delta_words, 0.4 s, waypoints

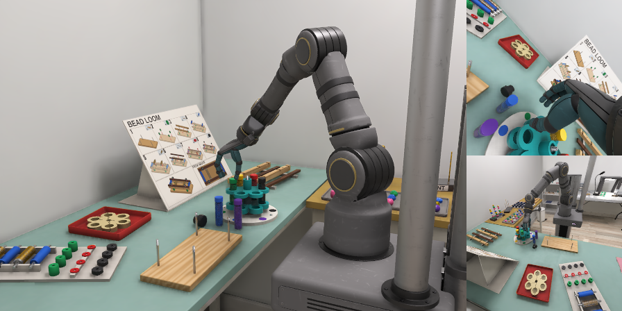R -16 359 1264, 0 100 1, -88 -1 48, 34, tips 12 16 104, 18 63 105, 3 63 105. Base. Camera 501, 0 23 97, 100 1 0

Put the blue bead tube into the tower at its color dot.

R left 29 down 31 near 36 ccw 4 open 1t500500500i500500500m500500500 B500500500
